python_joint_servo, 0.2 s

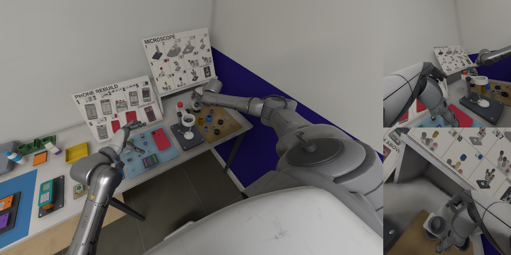R joints 38 53 -52 74 39 -36 41, 764 -442 100, 11 0 -99, 99 0 11, 95, tips 10 -3 134, 26 107 136, 7 108 136, -11 44 71. L joints 11 14 -33 122 24 -47 25, 552 -31 222, 19 -65 -73, -80 33 -50, 104, tips 9 10 133, 25 -112 135, 7 -113 135, -11 -113 131. Torso joints 886. Base. Head -29 50. Camera 123 -39 740, 56 -31 -77, -49 -87 0
right.servo_j([0.668, 0.927, -0.902, 1.290, 0.681, -0.629, 0.714])
right.gripper.move(0.095)
right.move_thumb(0.010, -0.003, 0.134)
right.move_index(0.026, 0.107, 0.136)
right.move_middle(0.007, 0.108, 0.136)
right.move_ring(-0.011, 0.044, 0.071)
left.servo_j([0.184, 0.253, -0.582, 2.132, 0.428, -0.822, 0.439])
left.gripper.move(0.104)
left.move_thumb(0.009, 0.010, 0.133)
left.move_index(0.025, -0.112, 0.135)
left.move_middle(0.007, -0.113, 0.135)
left.move_ring(-0.011, -0.113, 0.131)
torso.move(0.886)
base.move(0.000, 0.000, 0.000)
head.move(-0.507, 0.873)

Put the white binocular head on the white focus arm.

right.servo_j([0.706, 0.912, -0.936, 1.243, 0.761, -0.652, 0.660])
right.gripper.move(0.090)
right.move_thumb(0.010, 0.000, 0.134)
right.move_index(0.026, 0.104, 0.136)
right.move_middle(0.007, 0.104, 0.136)
head.move(-0.504, 0.873)
